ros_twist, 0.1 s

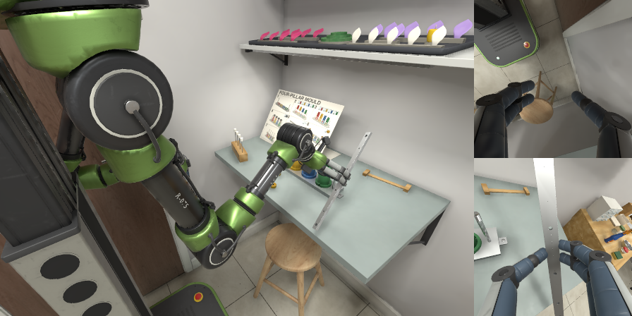R 620 -234 1024, 57 -57 -60, -29 -82 50, 14, tips 0 -16 144, 12 15 146, -12 15 147. L 267 270 861, 10 3 -99, 46 89 7, 56, tips 0 37 145, 12 -36 147, -12 -37 147. Base. Camera 52 -568 1484, 43 74 -52, 84 -54 -8

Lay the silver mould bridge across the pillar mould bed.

right_twist: {linear: {x: 0.016, y: 0.000, z: -0.009}, angular: {x: 0.00, y: 0.03, z: 0.00}}
right_gripper: {position: 0.000}
right_thumb: {thumb_x: 0.000, thumb_y: -0.018, thumb_z: 0.012}
right_index: {index_x: 0.000, index_y: -0.006, index_z: -0.009}
right_middle: {middle_x: 0.000, middle_y: 0.000, middle_z: 0.000}
left_twist: {linear: {x: 0.013, y: 0.001, z: -0.004}, angular: {x: 0.00, y: 0.03, z: 0.00}}
left_gripper: {position: 0.057}
left_thumb: {thumb_x: 0.000, thumb_y: 0.000, thumb_z: 0.000}
left_index: {index_x: 0.000, index_y: 0.000, index_z: 0.000}
left_middle: {middle_x: 0.000, middle_y: 0.000, middle_z: 0.000}
cmd_vel: {linear: {x: 0.006, y: 0.000}, angular: {z: 0.00}}
